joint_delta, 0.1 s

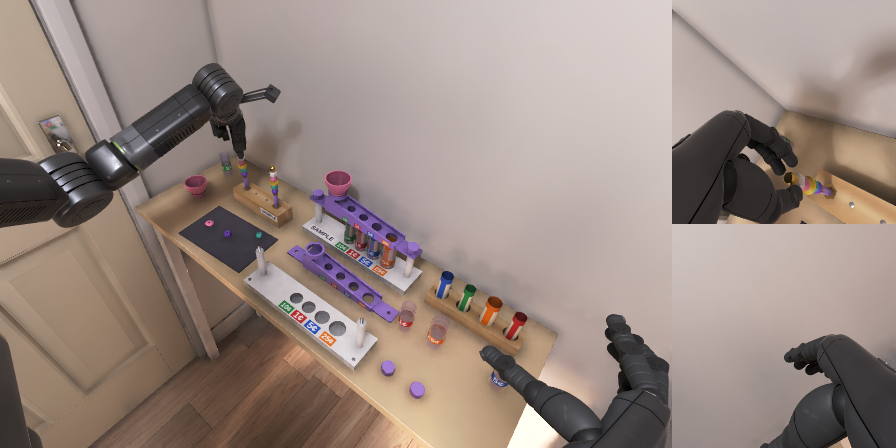R joints 0 32 3 131 -148 41 -105, 470 -214 337, 58 76 -29, 81 -53 24, 96, tips 15 -12 123, 21 106 124, 4 106 125, -13 107 122, -28 104 102. L joints 35 39 -9 78 7 -91 58, 521 533 162, 1 0 -100, -43 -90 0, 17, tips 15 -31 125, 24 -63 126, 6 -63 125, -10 -40 66, -21 -40 58. Torso joints 388. Base. Camera 189 -222 659, 47 56 -68, 77 -64 2

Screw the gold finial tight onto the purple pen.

L572442484411393402647501t500500500i500500500m500499500r500500500l500501501
